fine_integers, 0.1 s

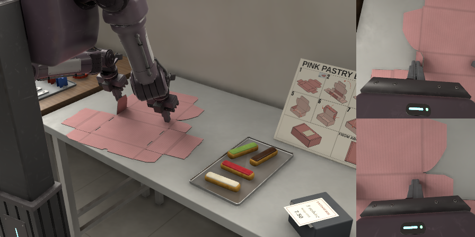R 546 -70 17, 34 1 -94, 2 -100 -1, 0. L 539 144 65, 34 0 -94, -3 -100 -1, 0. Base. Camera -761 -818 836, 77 41 -48, 46 -89 -2
54571,-7041,1735,-30840,-369,-5465,0,53891,14367,6525,-30910,440,-5417,0,0,0,0

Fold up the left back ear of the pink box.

54570,-7152,960,-30877,-374,-5454,0,53902,11765,4245,-30960,421,-5437,500,-5,10,0
